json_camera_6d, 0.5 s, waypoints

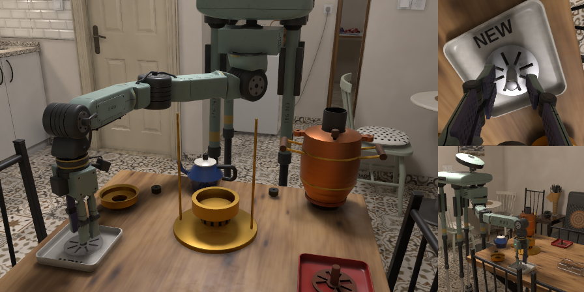R -301 180 852, -1 94 35, -80 -22 56, 40. Base. Camera 522, 1 -94 -35
{"arm": {"position": [-0.301, 0.180, 0.852], "rotation": [-0.603, 0.275, -0.749, -0.798, -0.219, 0.562], "gripper": 0.040}, "base": [0.000, 0.000, 0.000]}

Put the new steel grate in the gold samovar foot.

{"arm": {"position": [-0.301, 0.186, 0.855], "rotation": [-0.603, 0.274, -0.750, -0.798, -0.219, 0.561], "gripper": 0.008}, "base": [0.000, 0.000, 0.000]}
